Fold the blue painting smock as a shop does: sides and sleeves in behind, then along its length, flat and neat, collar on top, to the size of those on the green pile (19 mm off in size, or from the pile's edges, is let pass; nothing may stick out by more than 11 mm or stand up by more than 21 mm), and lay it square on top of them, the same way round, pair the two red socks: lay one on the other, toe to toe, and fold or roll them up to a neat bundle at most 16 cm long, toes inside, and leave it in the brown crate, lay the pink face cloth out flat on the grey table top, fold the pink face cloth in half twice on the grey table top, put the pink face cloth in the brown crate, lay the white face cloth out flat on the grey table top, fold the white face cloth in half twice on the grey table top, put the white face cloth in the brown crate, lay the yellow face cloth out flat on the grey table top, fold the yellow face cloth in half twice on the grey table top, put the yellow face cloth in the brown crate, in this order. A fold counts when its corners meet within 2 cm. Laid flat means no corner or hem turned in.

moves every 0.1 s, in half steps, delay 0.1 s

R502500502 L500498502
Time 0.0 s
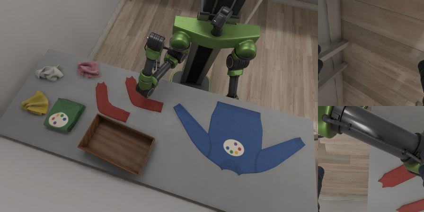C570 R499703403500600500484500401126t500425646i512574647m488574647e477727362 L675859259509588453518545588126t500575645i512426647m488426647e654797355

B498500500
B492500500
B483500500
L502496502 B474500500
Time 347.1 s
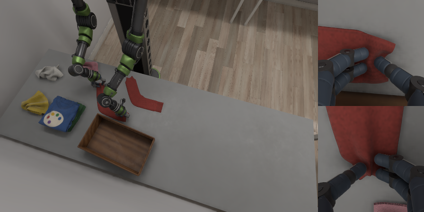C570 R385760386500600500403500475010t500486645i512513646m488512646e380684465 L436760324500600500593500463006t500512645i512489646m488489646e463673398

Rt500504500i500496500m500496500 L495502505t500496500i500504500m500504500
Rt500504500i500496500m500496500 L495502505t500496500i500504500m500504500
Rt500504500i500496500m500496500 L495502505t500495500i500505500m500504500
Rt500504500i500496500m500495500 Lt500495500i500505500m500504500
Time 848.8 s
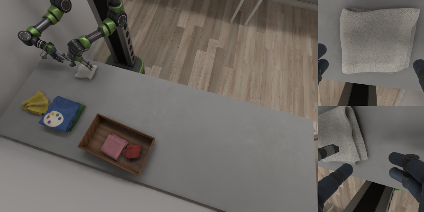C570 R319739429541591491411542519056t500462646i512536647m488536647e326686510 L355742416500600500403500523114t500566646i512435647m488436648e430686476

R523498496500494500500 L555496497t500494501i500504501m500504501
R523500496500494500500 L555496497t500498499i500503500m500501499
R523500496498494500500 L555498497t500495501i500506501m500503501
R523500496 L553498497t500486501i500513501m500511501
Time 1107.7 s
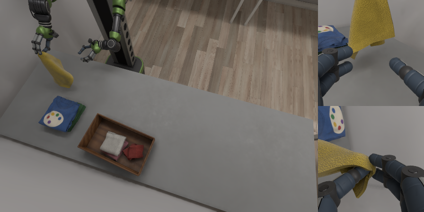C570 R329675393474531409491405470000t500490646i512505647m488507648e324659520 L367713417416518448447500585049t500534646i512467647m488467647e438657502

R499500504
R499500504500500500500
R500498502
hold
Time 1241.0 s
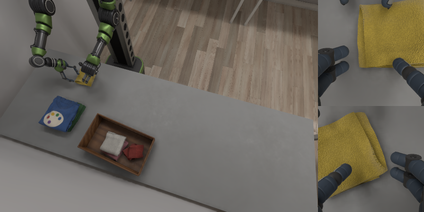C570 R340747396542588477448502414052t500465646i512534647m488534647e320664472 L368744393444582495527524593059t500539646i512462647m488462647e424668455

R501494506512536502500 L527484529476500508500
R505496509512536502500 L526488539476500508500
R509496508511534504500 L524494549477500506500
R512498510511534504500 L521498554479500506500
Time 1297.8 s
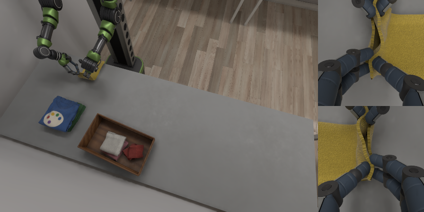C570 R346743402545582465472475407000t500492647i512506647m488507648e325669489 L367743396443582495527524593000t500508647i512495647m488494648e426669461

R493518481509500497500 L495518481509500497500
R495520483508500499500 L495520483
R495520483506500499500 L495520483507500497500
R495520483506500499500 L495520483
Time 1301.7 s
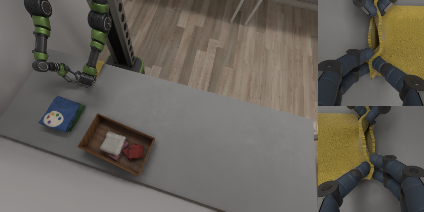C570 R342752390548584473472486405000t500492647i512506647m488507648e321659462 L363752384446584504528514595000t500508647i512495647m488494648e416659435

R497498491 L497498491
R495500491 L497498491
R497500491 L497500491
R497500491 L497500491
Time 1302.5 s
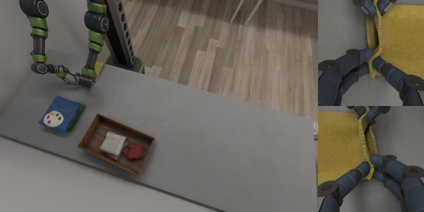C570 R341753386548584473472486405000t500492647i512506647m488507648e320655456 L362753380446584504528514595000t500508647i512495647m488494648e414655429

hold
hold
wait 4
R500484502494500501500 L500484500493500503500
R500470500487500504500 L500470500487500504500
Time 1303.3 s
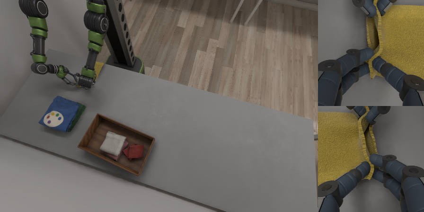C570 R341753386548584473472486405000t500492647i512506647m488507648e320654456 L362753380446584504528514595000t500508647i512495647m488494648e413655428

R500460502483500505500 L502460500483500505500
R502456500481500505500 L502456502483500505500
R500456500481500505500 L500456500483500507500
R500458498483500505500 L498458498481500507500
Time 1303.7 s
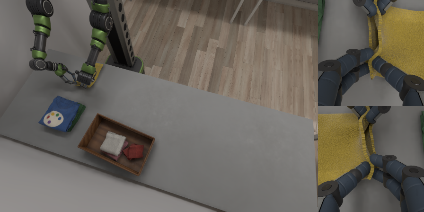C570 R341747386545582466473477407000t500492647i512506647m488507648e321661467 L362747379444583497528523593000t500508647i512495647m488494648e417661439

R498458498481500505500 L498458498479500506500
R498454498479500506500 L498454498479500506500
R500452500477500506500 L500452500476500508500
R500450502474500508500 L500450502476500508500
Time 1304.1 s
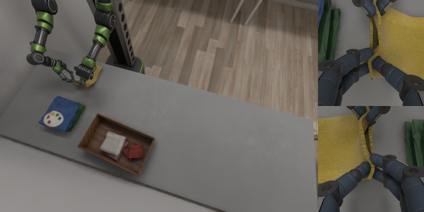C570 R341739385543579457474465410000t500492647i512506647m488507648e323665476 L362739378441580487527535590000t500508647i512495647m488494648e421666448

R500450502474500508500 L502450502476500508500
R500450500475500506500 L500450500476500508500
R500452498475500506500 L500452498476500508500
R500454500477500506500 L498454498476500508500
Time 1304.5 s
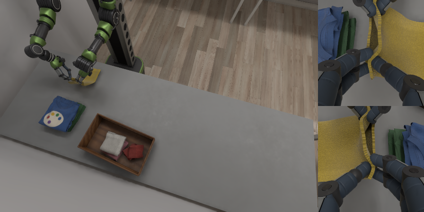C570 R341730385539574445476451417000t500492647i512506647m488507648e324668486 L362730378438574475525549584000t500508647i512495648m488494648e424668457

R500456500476502508500 L500456500476500508500
R500456502477502506500 L500456502476500508500
R502458502477500506500 L502456502477500506500
R502458502479500506500 L502458502479500506500
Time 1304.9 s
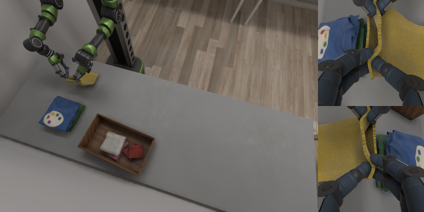C570 R340722384536566434477438425000t500492647i512506647m488507648e325670493 L361722377434567465522562575000t500508647i512494648m488494648e427670464

R500458502479500506500 L500458502479500506500
R500460502479500506500 L500460502478500508500
R500458502479500506500 L500458502478500508500
R500460502479500506500 L502460502479500506500
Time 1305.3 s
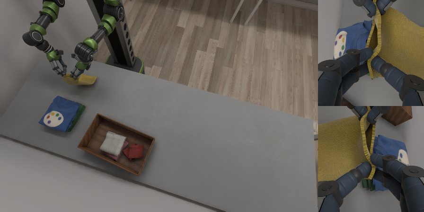C570 R340714384534558426480428434000t500493647i512506647m488507648e326671500 L361715377432559457520572566000t500508647i512494648m488494648e429671470

R500460502479500506500 L502460502479500506500
R501462504479500506500 L501462504479500506500
R501464504481500505500 L501464504481500507500
R501464504481500505500 L501464504481500507500
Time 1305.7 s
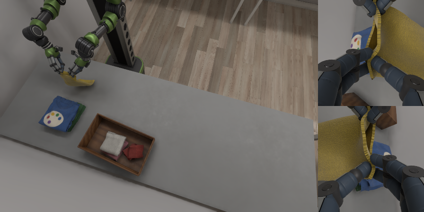C570 R340707384531550419483419444000t500493647i512506647m488507648e326671505 L361707377430550449517581556000t500508647i512494648m488494648e431671475

R501464504481500505500 L501464504481500507500
R501464504481500507500 L501464504481498505500
R501466504481500507500 L501464504481498505500
R501466504481500505500 L501466504483500505500
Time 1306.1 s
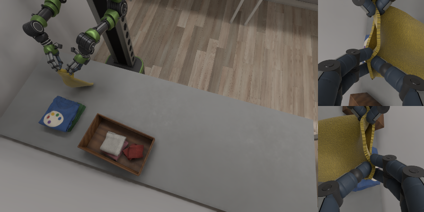C570 R340701384530541414486413453000t500493647i512506647m488507648e327671510 L362701377428541444514587547000t500507647i512494648m488494648e433671480

R501476504 L502476502487500504500
R500488502494500501500 L500488502493500503500
R500496502
hold
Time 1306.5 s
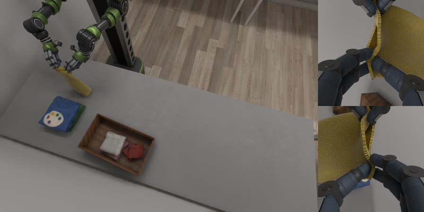C570 R340696384529534411488409461000t500493647i512506647m488507648e327671513 L361696378427535441511591539000t500507647i512494648m488494648e435671482

hold
hold
L502498502
hold
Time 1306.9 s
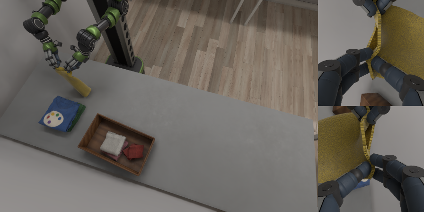C570 R340696384529534411488409461000t500493647i512506647m488507648e327671513 L361696378427534441511591539000t500507647i512494648m488494648e435671482

hold
hold
hold
hold
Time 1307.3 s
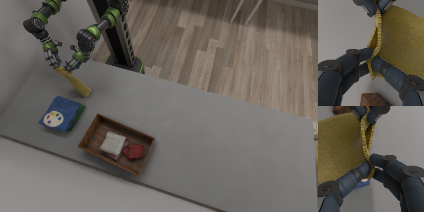C570 R340696384529534411488409461000t500493647i512506647m488507648e327671513 L361696378427534441511591539000t500507647i512494648m488494648e435671482

R503504509 L503504509
R506508515 L505510517
R506512521 L506512523
R506514523 L508512524
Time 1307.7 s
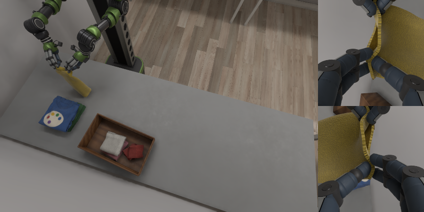C570 R341697385529534411488409461000t500493647i512506647m488507648e327671514 L362697379427535441511591539000t500507647i512494648m488494648e435671483

R506514523 L508512524
R506514523 L506514521
R508512524 L506512523
R510512526 L508512526
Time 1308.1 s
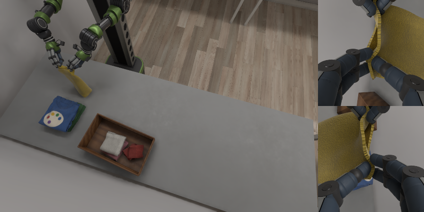C570 R342700389529534411488409461000t500493647i512506647m488507648e327671518 L363700382427534440511591539000t500507647i512494648m488494648e437671487

R509510528 L509512530
R509510530 L509510530
R507508530 L509510530
R507510530 L507508528
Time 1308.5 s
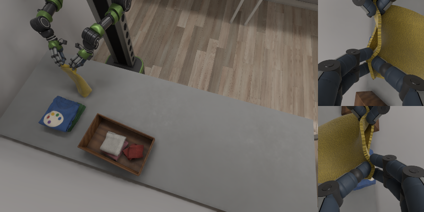C570 R343702394529534411488409461000t500493647i512506647m488507648e327670524 L364702388427534440511591539000t500507647i512494648m488494648e440670493

R507510528 L507510528
R509510528 L509510528
R509512528 L509512528
R510512526 L509514528
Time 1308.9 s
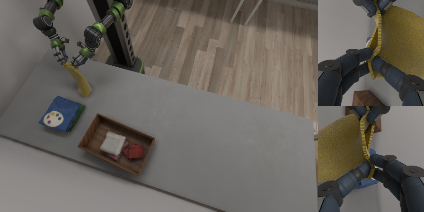C570 R345704398529534411488409461000t500493647i512506647m488507648e327669528 L366704392427534440511591539000t500507647i512494648m488494648e441669496

R508514526 L508514526
R508514526 L508514526
R508516526 L508514526
R508516526 L508514524
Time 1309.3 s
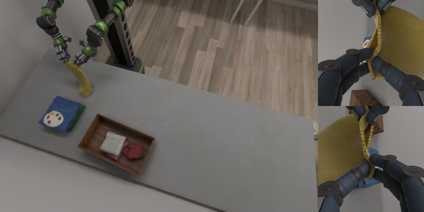C570 R346706403529534411488409461000t500493647i512506647m488507648e326668532 L367707396427534440511591539000t500507647i512494648m488494648e444668500

R508516526 L508514526
R508514526 L508514526
R508514526 L508514526
R506514523 L508514524
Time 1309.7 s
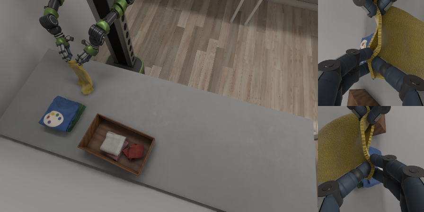C570 R347709407529534411488409461000t500493647i512506647m488507648e326667536 L368709401427534440511591539000t500507647i512494648m488494648e446667503

R505510517 L506510515
L503506509
hold
hold
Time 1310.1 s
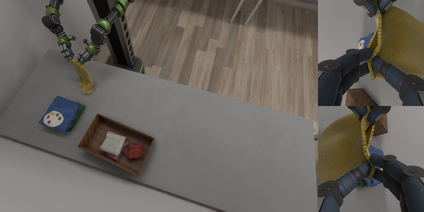C570 R348711410529534411488409461000t500493647i512506647m488507648e325666539 L369711404427534440511591539000t500507647i512494648m488494648e447666506

hold
hold
hold
R500500498
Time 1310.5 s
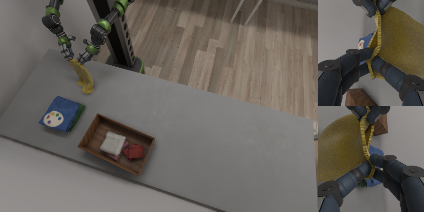C570 R348711410529534411488409461000t500493647i512506647m488507648e325666539 L369711404427534441511591539000t500507647i512494648m488494648e447666506

hold
hold
hold
hold
